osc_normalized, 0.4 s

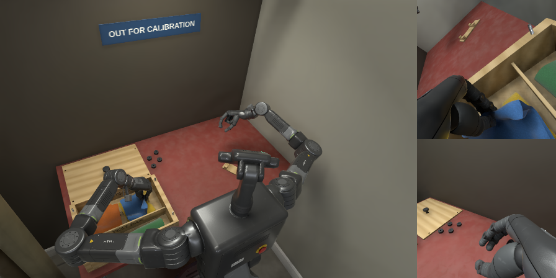R 523 -294 1092, -10 64 -76, 96 25 9, 22, tips 15 28 125, 24 66 125, 6 66 126, -10 41 66, -21 39 60. L 411 196 917, 0 0 -100, 0 100 0, 0, tips 14 -37 126, 25 -50 126, 6 -52 126, -10 -43 56, -22 -42 51. Base. Camera -318 369 2026, 59 -41 -69, -49 -87 9

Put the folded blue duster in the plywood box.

[0.000, 0.000, 0.000, 0.000, 0.000, 0.000, 0.54, 0.000, 0.000, 0.000, 0.000, 0.000, 0.000, 0.000, 0.000, 0.000, 0.000, 0.000, 0.000, 0.000, 0.000, 0.000, -0.001, -0.044, -0.091, 0.000, 0.000, 0.000, 1.00, 0.000, 0.000, 0.000, 0.000, 0.000, 0.000, 0.000, 0.000, 0.000, 0.000, 0.000, 0.000, 0.000, 0.000, 0.000, 0.000, 0.000, 0.000]
